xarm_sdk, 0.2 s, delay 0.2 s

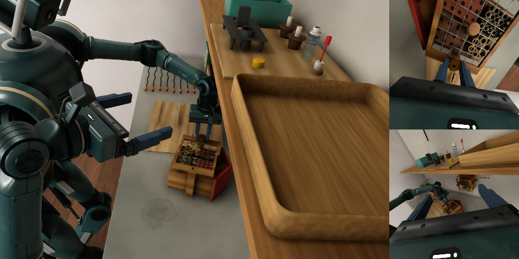R 341 -332 505, 78 62 -13, 61 -79 -7, 110. L 540 65 147, 1 0 -100, -99 11 -1, 26. Base. Camera 352 -792 822, 14 79 -60, 99 -10 11
right.set_servo_cartesian([340.8, -331.6, 505.2, -151.3, -81.7, 9.5])
right.set_gripper_position(850)
left.set_servo_cartesian([539.8, 64.7, 147.1, -179.6, 0.1, -96.3])
left.set_gripper_position(204)
base.move(0.0, 0.0, 0.0)

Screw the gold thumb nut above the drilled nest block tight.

right.set_servo_cartesian([340.9, -331.7, 505.1, -151.3, -81.7, 9.5])
left.set_servo_cartesian([539.7, 64.7, 147.1, -179.7, 0.6, -145.3])
left.set_gripper_position(174)
base.move(-0.1, 0.2, 0.0)
